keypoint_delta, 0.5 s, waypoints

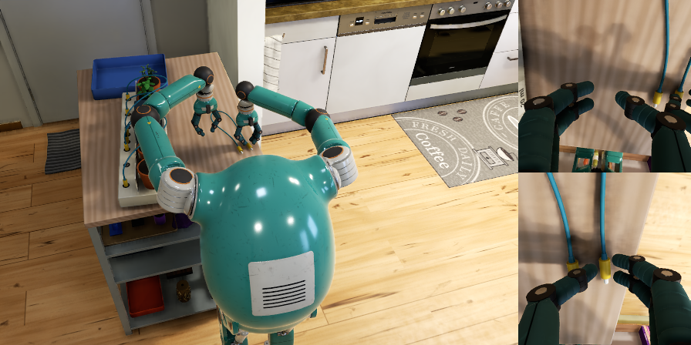R -16 1263 1473, 6 100 -6, 90 -3 44, 17, tips 0 -17 144, 12 17 146, -12 18 146. L -176 1189 1449, 0 100 -6, 93 2 38, 25, tips 0 22 145, 12 -21 146, -12 -20 147. Base. Camera 1293, 2 70 71, 100 -2 0

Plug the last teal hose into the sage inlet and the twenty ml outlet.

R501513499495499499503499503t500501501i500499501m500498501 L500500500496499498504499502t500500500i500501500m500499500 B500500500
